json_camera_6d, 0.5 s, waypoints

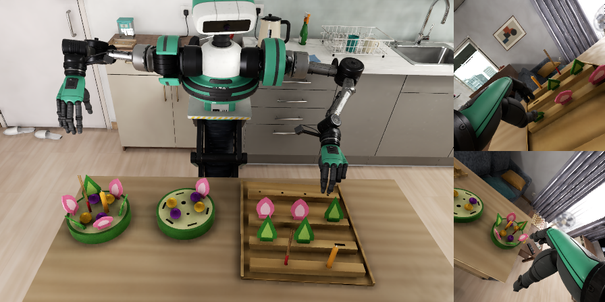R -456 -99 1004, -3 80 60, 2 60 -80, 96, tips 15 -12 123, 21 106 124, 4 106 125, -13 107 122, -28 104 102. L 309 115 992, -8 99 15, 7 -14 99, 24, tips 15 -27 124, 24 -67 126, 6 -67 126, -10 -40 66, -21 -39 59. Base. Camera 1630, 3 -80 -60
{"right": {"position": [-0.456, -0.099, 1.004], "rotation": [0.999, 0.014, 0.037, 0.022, 0.601, -0.799], "gripper": 0.096, "thumb": [0.015, -0.012, 0.123], "index": [0.021, 0.106, 0.124], "middle": [0.004, 0.106, 0.125], "ring": [-0.013, 0.107, 0.122], "little": [-0.028, 0.104, 0.102]}, "left": {"position": [0.309, 0.115, 0.992], "rotation": [-0.994, -0.086, 0.061, 0.073, -0.142, 0.987], "gripper": 0.024, "thumb": [0.015, -0.027, 0.124], "index": [0.024, -0.067, 0.126], "middle": [0.006, -0.067, 0.126], "ring": [-0.010, -0.040, 0.066], "little": [-0.021, -0.039, 0.059]}, "base": [0.000, 0.000, 0.000]}

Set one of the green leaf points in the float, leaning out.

{"right": {"position": [-0.456, -0.099, 1.004], "rotation": [0.999, 0.014, 0.038, 0.022, 0.601, -0.799], "gripper": 0.096, "thumb": [0.015, -0.012, 0.123], "index": [0.021, 0.106, 0.124], "middle": [0.004, 0.106, 0.125], "ring": [-0.013, 0.107, 0.122], "little": [-0.028, 0.104, 0.102]}, "left": {"position": [0.348, 0.121, 0.988], "rotation": [-0.999, -0.051, 0.014, 0.021, -0.145, 0.989], "gripper": 0.024, "thumb": [0.015, -0.027, 0.124], "index": [0.024, -0.067, 0.126], "middle": [0.006, -0.067, 0.126], "ring": [-0.010, -0.040, 0.066], "little": [-0.022, -0.040, 0.059]}, "base": [0.000, 0.000, 0.000]}
